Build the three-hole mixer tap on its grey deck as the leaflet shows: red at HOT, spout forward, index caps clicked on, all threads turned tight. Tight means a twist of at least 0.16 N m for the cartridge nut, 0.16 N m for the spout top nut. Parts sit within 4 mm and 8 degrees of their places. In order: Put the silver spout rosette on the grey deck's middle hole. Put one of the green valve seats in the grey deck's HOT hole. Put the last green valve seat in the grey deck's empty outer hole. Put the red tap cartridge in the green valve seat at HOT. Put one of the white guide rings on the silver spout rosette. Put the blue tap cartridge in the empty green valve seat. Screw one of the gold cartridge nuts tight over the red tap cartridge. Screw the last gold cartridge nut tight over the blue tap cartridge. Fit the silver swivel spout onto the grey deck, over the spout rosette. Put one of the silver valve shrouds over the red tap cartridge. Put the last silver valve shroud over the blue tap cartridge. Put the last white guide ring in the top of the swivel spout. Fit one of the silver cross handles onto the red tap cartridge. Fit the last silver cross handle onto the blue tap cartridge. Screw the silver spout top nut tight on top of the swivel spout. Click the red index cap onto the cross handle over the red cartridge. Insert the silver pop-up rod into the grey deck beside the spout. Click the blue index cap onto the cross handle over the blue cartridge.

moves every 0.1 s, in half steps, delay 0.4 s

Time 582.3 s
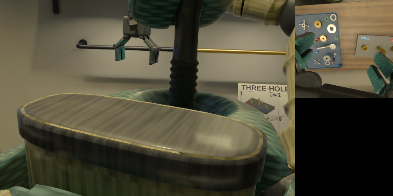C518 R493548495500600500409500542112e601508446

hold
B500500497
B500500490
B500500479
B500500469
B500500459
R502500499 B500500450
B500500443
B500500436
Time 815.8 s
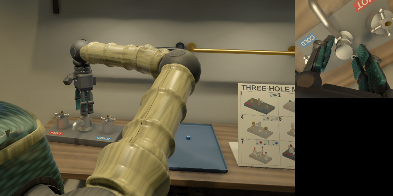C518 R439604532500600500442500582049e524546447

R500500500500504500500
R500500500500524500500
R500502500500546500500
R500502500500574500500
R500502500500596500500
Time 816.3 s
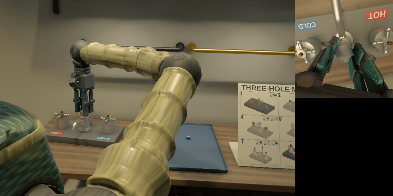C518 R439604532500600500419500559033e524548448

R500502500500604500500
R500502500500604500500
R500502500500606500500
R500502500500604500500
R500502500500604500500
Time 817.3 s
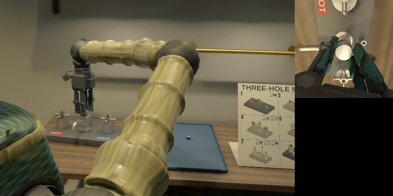C518 R439604532500600500555500583033e521538445

R500502500498606501500
R500502500500606500500
R500502500499606498500
R500502500499606498500
R500502500500606500500
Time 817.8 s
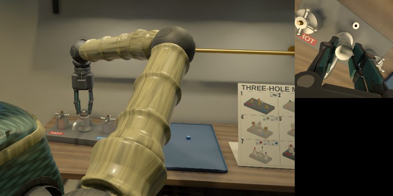C518 R439605532500600500600500498033e517529443

R500502500500606500500
R500502500499606498500
R500502500499604498500
R500502500499588498500
R500502500499566498500
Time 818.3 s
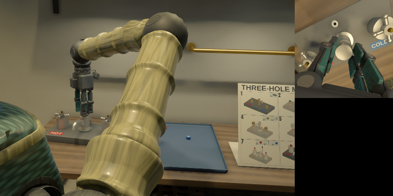C518 R439605532499600500553500415033e511521440

R502502499500538500500
hold
hold
R500502500499498498516
hold
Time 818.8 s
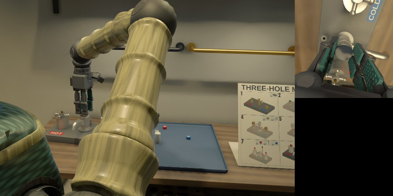C518 R439605532500600500471500404033e504513437

hold
hold
R500498500500498500500
R498498501500478500500
R497498499500452500500
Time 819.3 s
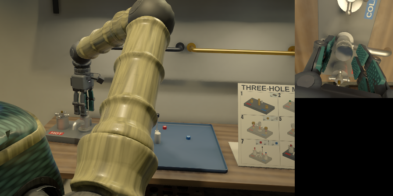C518 R439605532500600500465500406050e503512437

R499498498500426500500
R500498500500406500500
R501496502500398500500
R500498500500396500500e527530510
R502500499500394500500
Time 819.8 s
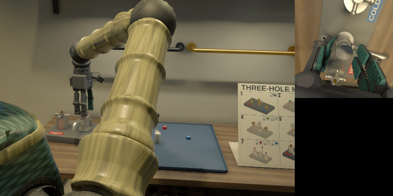C518 R439605532500600500482500402049e505514438

R502500499500396500500
R500500500500394500500
R500502500500394500500
R500500500500394500500
R500500500500396500500
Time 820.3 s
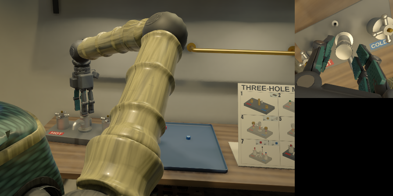C518 R439604532500600500569500428049e513522441

R499500498500394500500
R497500499500394500500
R500500500500396500500
R500500500500394500500
R500500500500394500500
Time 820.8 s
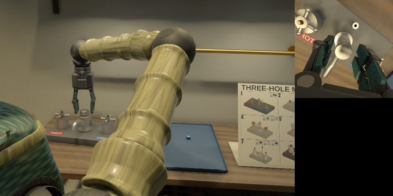C518 R439604532500600500598500519049e519532443

R500500500500396500500
R500500500500396500500
R497500499500394500500
R499502498500394500500
R498504501500398500500
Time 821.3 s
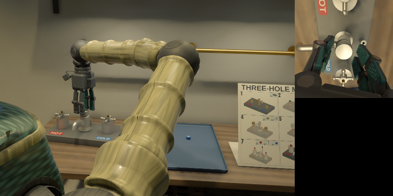C518 R439604532500600500537500593049e522540445

R501502502502414499500
R500502500500434500477
R499500498500462500500
hold
hold
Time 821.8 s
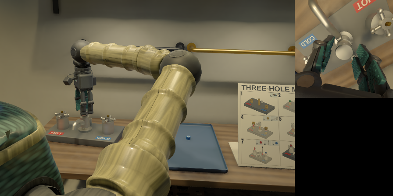C518 R439604532500600500443500582049e524546447

R500500500500504500500
R500500500499522498500
R500500500499548498500
R500502500500574500500
R500502500500594500500
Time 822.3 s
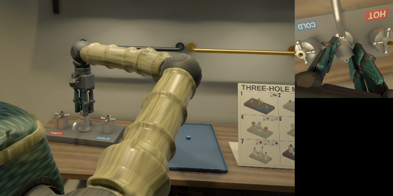C518 R439605532500600500420500559034e524548448

R500502500499604498500
R500502500500606500500
R500502500500606500500
R500502500500606500500
R500502500500606500500
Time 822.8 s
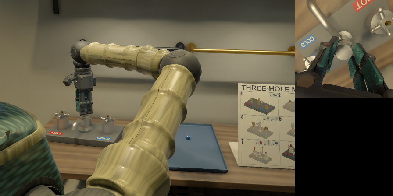C518 R439605532500600500461500592034e523545447

R500502500497604499500
R500502500498606501500
R500502500500606500500
R500502500500608500500
R500502500500606500500
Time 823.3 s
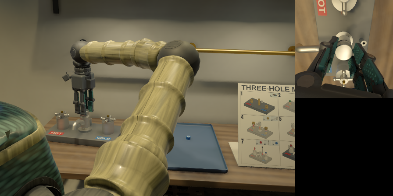C518 R439605532500600500555500583034e522538445

R500502500500606500500
R500502500500604500500
R500502500500606500500e475462489
R500502500500606500500
R500502500500606500500
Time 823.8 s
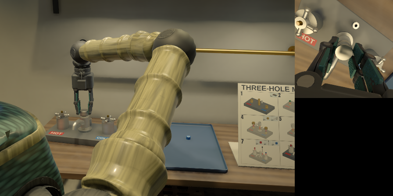C518 R439605532500600500600500498034e518531443

R500502500498606501500
R500502500500604500500
R502502499499602498500
R502502499499588498500
R502502499499566498500
